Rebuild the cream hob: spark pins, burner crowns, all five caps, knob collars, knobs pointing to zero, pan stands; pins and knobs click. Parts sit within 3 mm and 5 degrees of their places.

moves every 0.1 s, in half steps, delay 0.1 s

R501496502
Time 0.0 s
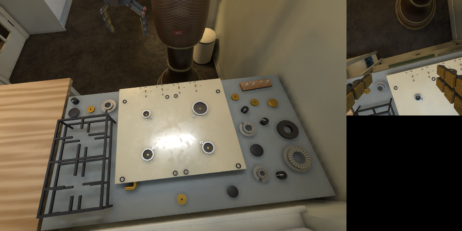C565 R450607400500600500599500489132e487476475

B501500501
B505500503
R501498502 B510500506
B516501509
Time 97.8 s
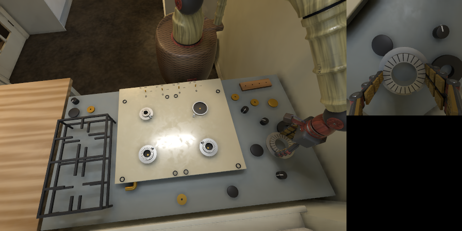C565 R609665295501600499563500578090e561541369

R406474553502568502500
R406474555502570500500
R406474553502570500500
R406476553502568502500
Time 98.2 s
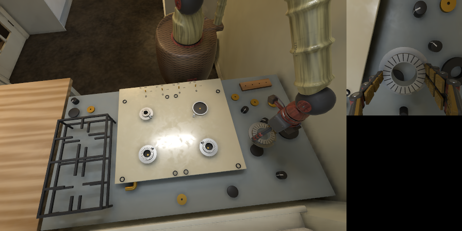C565 R591661306501600499592499538090e551528377

R406476553502568502500
R406478553500568502500
R406478553500568502500
R404480556502568502500
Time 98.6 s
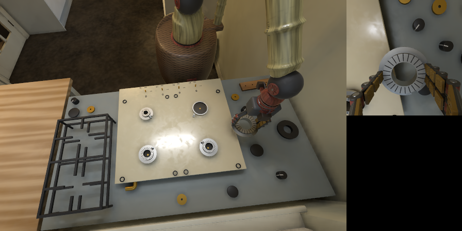C565 R571657316501600499599499490090e540518386

R406478553502568502500
R406478553502568502500
R406480553500568502500
R404482554500568500500
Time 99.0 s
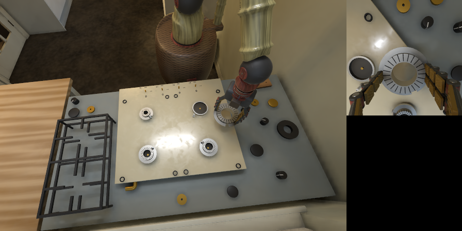C565 R552654327501600500583500444090e530511396

R404486554500566500500
R407498551500556502500
R417512547502540502500
R441524533502520502500
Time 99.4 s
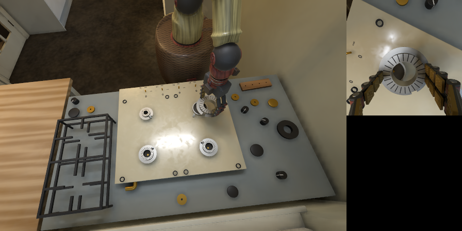C565 R533653338501600499552499414090e521506406

R465526518
R485518507500500502500
hold
hold
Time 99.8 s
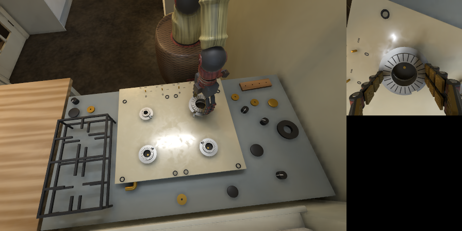C565 R527658341500600500546500411090e518507405

hold
hold
hold
R500496498
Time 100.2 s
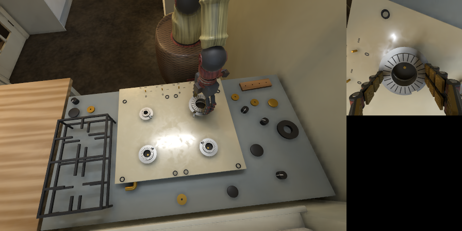C565 R527658341500600500547500412090e518507405

hold
hold
hold
R496502503
R496510503
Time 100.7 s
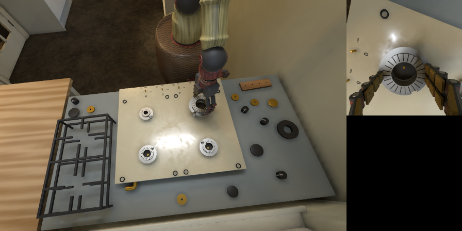C565 R527658341500600500547500412090e518507405

R496516503
R498514502
R498508502
hold
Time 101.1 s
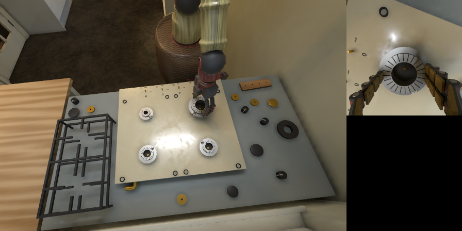C565 R527661341500600500547500412090e518508403

hold
hold
R498498500
R498500500
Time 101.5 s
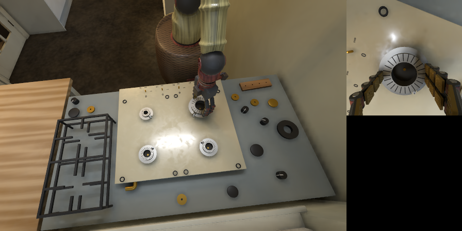C565 R527662341500600500547500412090e518509402

R498502500
R498502500
hold
hold
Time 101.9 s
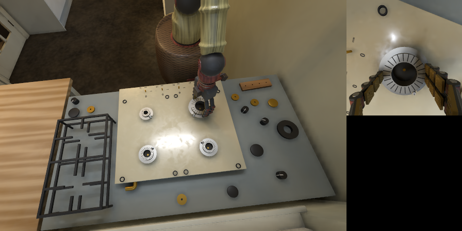C565 R527663341500600500547500412090e519509401

hold
R498500502
R498504502
R498504502
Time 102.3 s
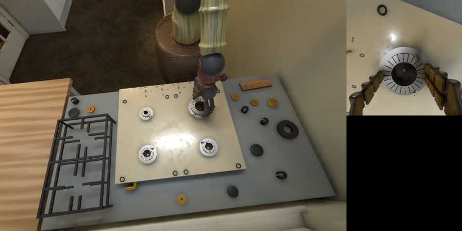C565 R527664341500600500547500412090e519509401

hold
hold
R498498502500500500513
hold
hold
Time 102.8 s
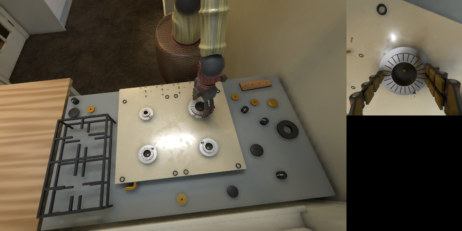C565 R527665341500600500547500412090e519510400

hold
hold
hold
hold
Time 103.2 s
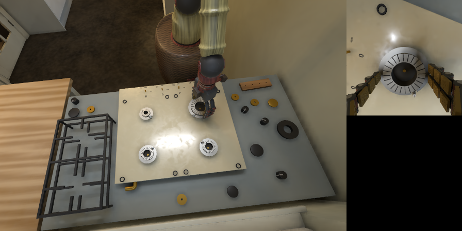C565 R527665341500600500547500412103e519510400

hold
R498480500500500500471
R500464500
R511444492498496500500
R525438481500488500500
R550454461500472500500
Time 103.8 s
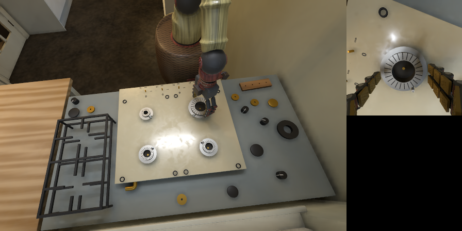C565 R528659340500600500547500412102e519507404

R571480441500460500500
R582500435502452500500
R583506432502450500500
R582510437500450498500
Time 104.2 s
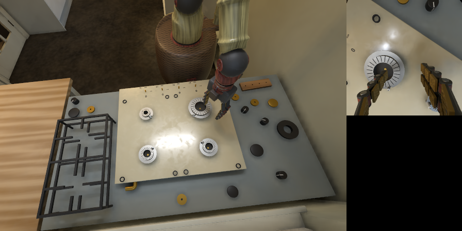C565 R541653330499600500568501426074e524508399

R582510437498450498500
R580512437498450498500
R580514435500450498500
R580516435500452498500
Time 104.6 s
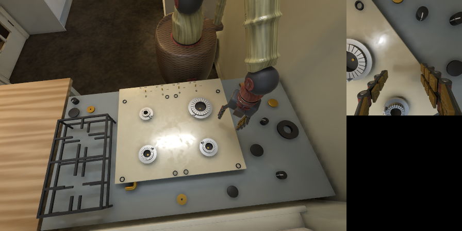C565 R558656316499600500589501455074e533515388

R582516435497452496500
R580516437498450498500
R580516437498450498500
R575522442500456498500
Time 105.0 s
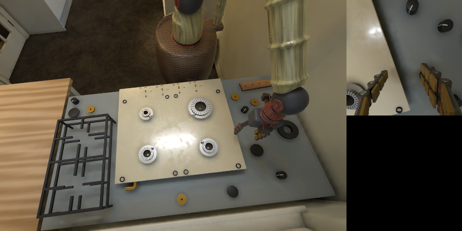C565 R576660302499600500599501488074e542525377

R566530448500464498500
R542532464498478498500
R521528482498490498500
R506514497
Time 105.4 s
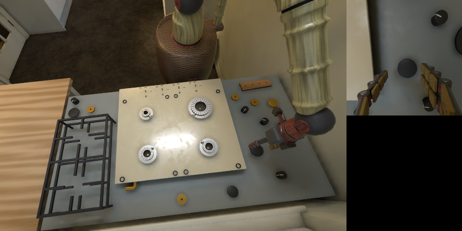C565 R589666291499600501599501514074e551536368

hold
R496496503
hold
hold
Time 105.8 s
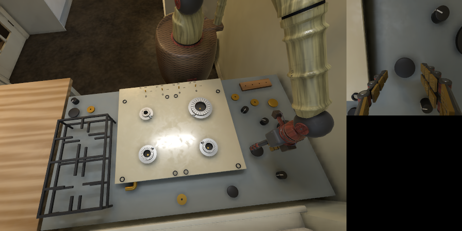C565 R590668291499600500599501515074e552538367

R498498500
R498504500
R498514502
R498526502
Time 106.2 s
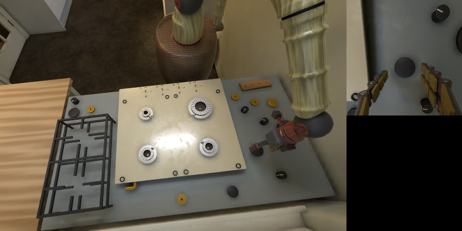C565 R590669291500600500599500515074e552538367

R498534502
R498534502
R498528502
R498514502
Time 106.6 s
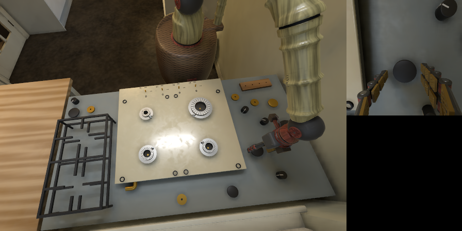C565 R591676291499600500599501515074e553542365

R498504502
hold
hold
R498496502500500498474
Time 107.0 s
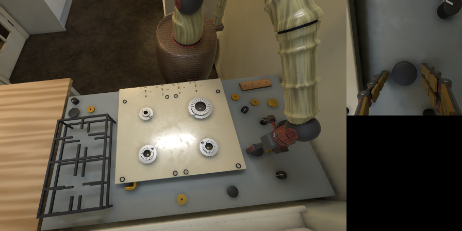C565 R591678291499600500599501515074e553543364

hold
hold
R496496501
hold
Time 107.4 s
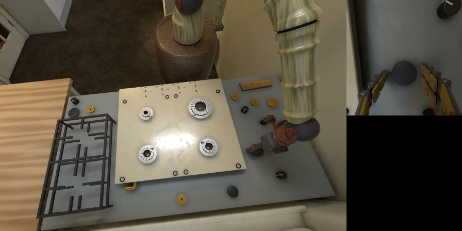C565 R591678291500600500599500515071e553543364

hold
R498496502
hold
hold
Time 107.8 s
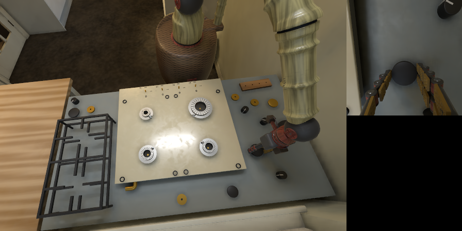C565 R591678291500600500599500515056e553543364

hold
R498496502500500500490
hold
hold
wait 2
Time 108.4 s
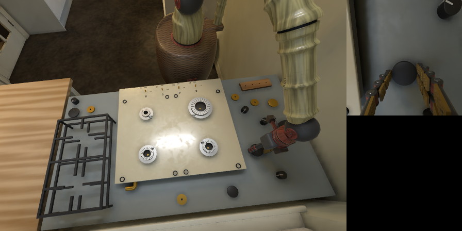C565 R591678291500600500599500515056e553543364

hold
hold
R496480503
R494462501
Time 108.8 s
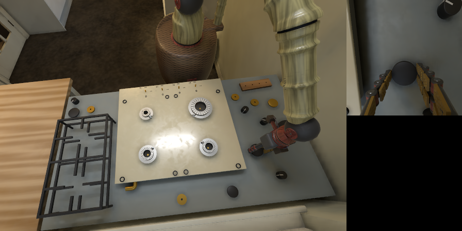C565 R591678291500600500599500515055e553543364

R478438500
R458426501
R434426504
R415438503500502500500
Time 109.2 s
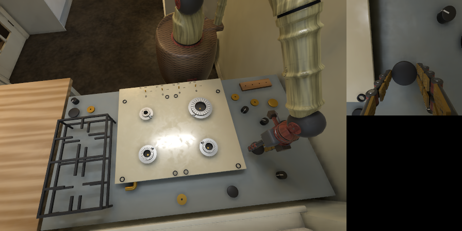C565 R585666291500600500599500515055e549536368

R403454503
R399464502
R397470502
R395476502500502502500
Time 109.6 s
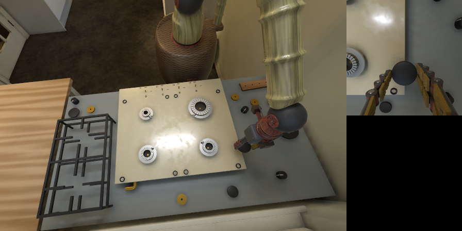C565 R566658291501600499599499514055e539527372

R393480503
R393486503
R399492502500502502500
R407500502
